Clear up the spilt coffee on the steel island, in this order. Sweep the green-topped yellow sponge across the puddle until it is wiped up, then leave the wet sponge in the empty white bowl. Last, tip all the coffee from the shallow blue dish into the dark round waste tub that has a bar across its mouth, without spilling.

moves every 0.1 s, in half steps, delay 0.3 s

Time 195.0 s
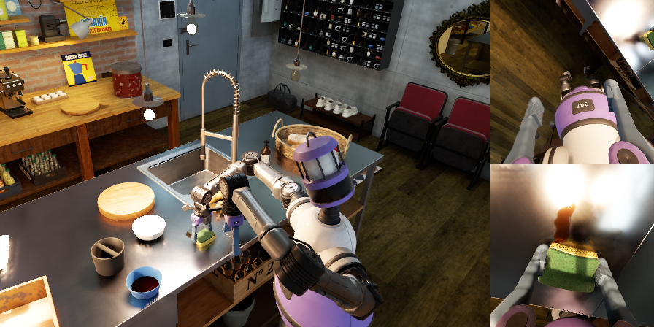C531 R467796585500600500568500573074e520736645 L503717489500600500471500596100e544675422

R450502545
R450502545
R454502543
R465500531
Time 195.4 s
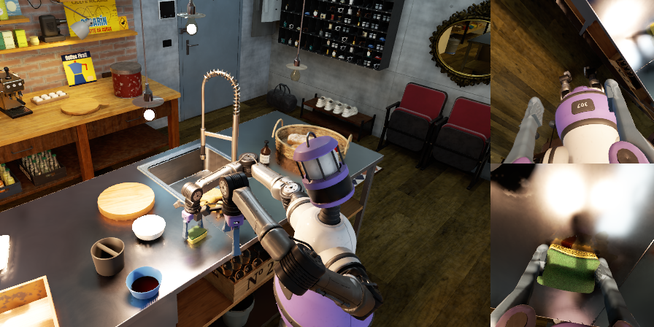C531 R457796593500600500568500573074e519736644 L503717489500600500471500596100e544675422

R477500521
R487502511
hold
R499502502
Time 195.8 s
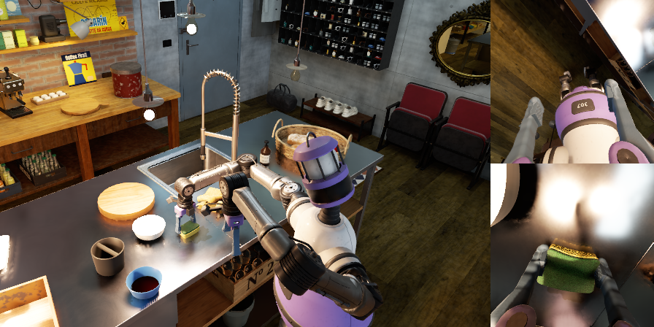C531 R450796600500600500568500573074e517737643 L503717489500600500471500596100e544675422

hold
R499500502
R497492500
R494480501500496500500
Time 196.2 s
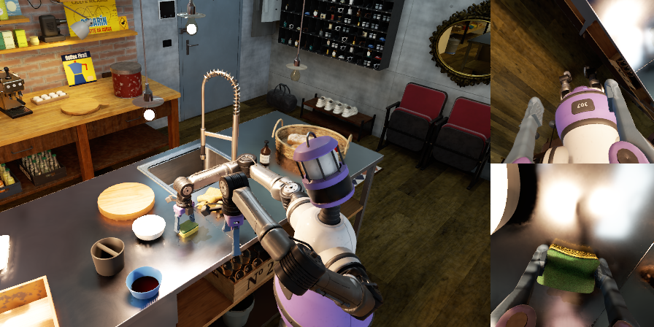C531 R449796600500600500568500573074e517737643 L503717489500600500471500596100e544675422

R488460496500488500500
R479442492500482500500e481484489
R470432490500476500500
R459434488500470500500
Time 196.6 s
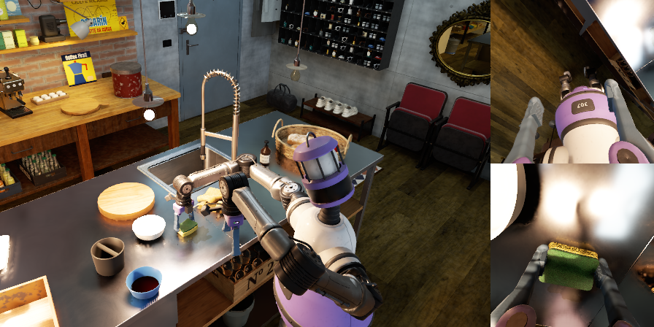C531 R448792600500600500565500576074e516736642 L503717489500600500471500596100e544675422

R446454483500468500500
R429474478500468500500
R419490476500468500500
R414498472502468501500
